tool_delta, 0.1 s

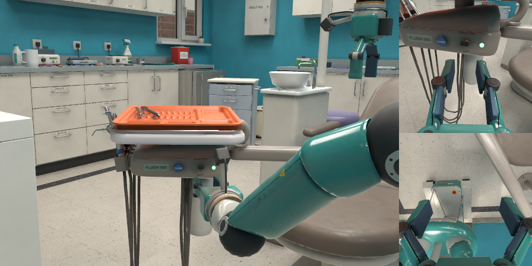R 364 44 878, 0 100 0, 63 0 77, 96. L 20 264 787, -21 0 98, 98 0 21, 32. Camera 983, 0 19 98, 100 -1 0

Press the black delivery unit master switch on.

R500500500500500500500 L499500465500500500533
